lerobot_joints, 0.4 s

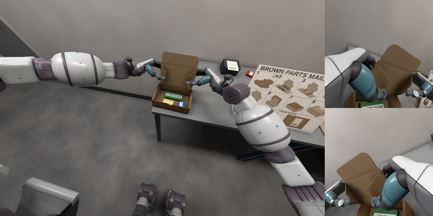R joints 50 39 -33 113 58 -35 65, 715 -25 942, 4 93 -38, 100 -4 0, 43, tips 21 20 153, 30 85 154, 6 81 155. L joints 104 63 -102 107 17 7 133, 720 125 943, -4 -92 -38, -100 5 0, 46, tips 21 -20 153, 30 -90 155, 6 -83 155. Torso joints 439. Base. Camera 203 16 1380, 53 13 -84, 23 -97 0
{"right_j1.pos": 50.3, "right_j2.pos": 38.9, "right_j3.pos": -32.9, "right_j4.pos": 112.8, "right_j5.pos": 58.3, "right_j6.pos": -35.0, "right_j7.pos": 64.7, "right_grip.pos": 36, "right_thumb_x.pos": 20.8, "right_thumb_y.pos": 19.8, "right_thumb_z.pos": 153.1, "right_index_x.pos": 29.8, "right_index_y.pos": 84.7, "right_index_z.pos": 154.3, "right_middle_x.pos": 5.8, "right_middle_y.pos": 81.2, "right_middle_z.pos": 154.7, "left_j1.pos": 103.6, "left_j2.pos": 62.8, "left_j3.pos": -102.3, "left_j4.pos": 107.0, "left_j5.pos": 17.1, "left_j6.pos": 6.7, "left_j7.pos": 133.0, "left_grip.pos": 38, "left_thumb_x.pos": 21.1, "left_thumb_y.pos": -20.1, "left_thumb_z.pos": 152.8, "left_index_x.pos": 29.8, "left_index_y.pos": -90.0, "left_index_z.pos": 154.6, "left_middle_x.pos": 6.0, "left_middle_y.pos": -82.5, "left_middle_z.pos": 154.6, "t1.pos": 439.5, "forward.pos": 0.0, "left.pos": 0.0, "turn_left.pos": 0.0}

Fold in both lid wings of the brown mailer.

{"right_j1.pos": 49.8, "right_j2.pos": 38.2, "right_j3.pos": -32.7, "right_j4.pos": 112.4, "right_j5.pos": 58.9, "right_j6.pos": -33.7, "right_j7.pos": 64.6, "right_grip.pos": 25, "right_thumb_x.pos": 21.4, "right_thumb_y.pos": 31.7, "right_thumb_z.pos": 152.1, "right_index_x.pos": 29.8, "right_index_y.pos": 78.8, "right_index_z.pos": 153.4, "right_middle_x.pos": 5.8, "right_middle_y.pos": 76.3, "right_middle_z.pos": 153.4, "left_j1.pos": 99.7, "left_j2.pos": 62.7, "left_j3.pos": -98.2, "left_j4.pos": 106.6, "left_j5.pos": 20.7, "left_j6.pos": 7.5, "left_j7.pos": 129.3, "left_grip.pos": 18, "left_thumb_x.pos": 21.7, "left_thumb_y.pos": -28.7, "left_thumb_z.pos": 152.3, "left_index_x.pos": 29.8, "left_index_y.pos": -83.2, "left_index_z.pos": 153.6, "left_middle_x.pos": 6.0, "left_middle_y.pos": -81.8, "left_middle_z.pos": 154.1, "t1.pos": 438.3, "forward.pos": 0.0, "left.pos": -0.1, "turn_left.pos": 0.0}
